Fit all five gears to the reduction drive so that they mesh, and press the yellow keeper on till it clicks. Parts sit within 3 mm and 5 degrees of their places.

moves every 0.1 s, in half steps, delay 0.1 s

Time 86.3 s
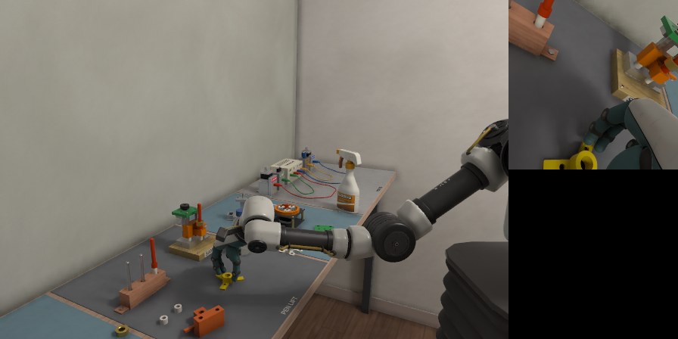C516 R485638476500600500429500570039t515520625i524573625m506573625r490540566l478539560e582598450

hold
hold
Rt500505500i500495500m500495500
hold
Rt499505500i500495500m500495500
Rt499505500i500495500m500495500
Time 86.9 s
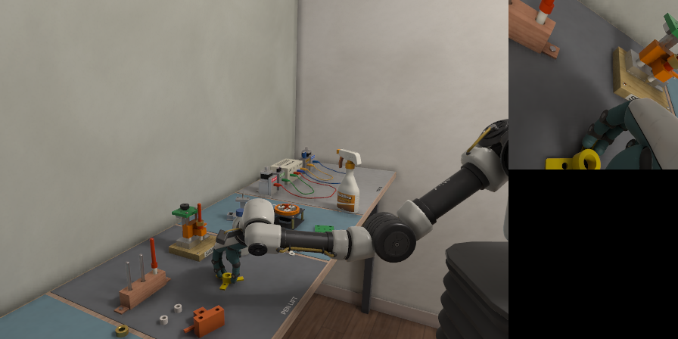C516 R485639476500600500429500570030t516524625i524569625m506569625r490540566l478539560e582598450

Rt500504500i500495500m500495500
Rt500505500i500495500m500495500
Rt500502500i500499500m500499500
Rt501507498i499498499m500498499r500500499l501500499
Rt501512497i499496499m500497498r500500497l501500497
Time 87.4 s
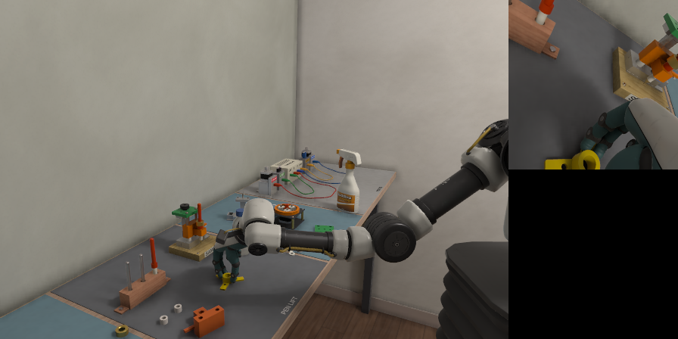C516 R485639476500600500429500570024t515526625i524565626m507565626r490540566l478539560e582598450

Rt501512497m499495498
Rt501512497i499493498m499494498r500500497l501500497
Rr500500497
Rm500494498l500500498
Rr500500497l500500498
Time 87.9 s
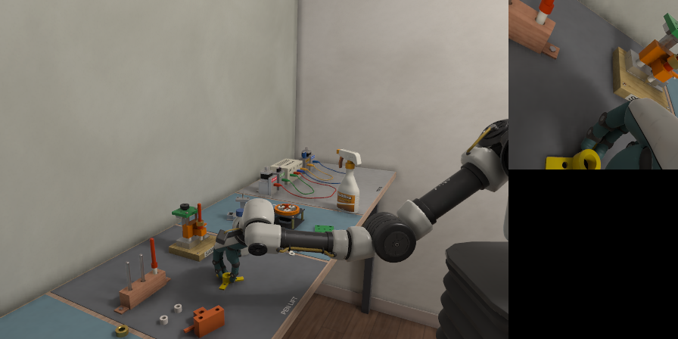C516 R485639476500600500429500570022t515528624i523565625m506565625r490540561l479540555e582598450

hold
R502492498t500512497r500501497l500501498
R502466498
R502436498
R502402500500496500500r500501498l500501498
R506386504500494500500
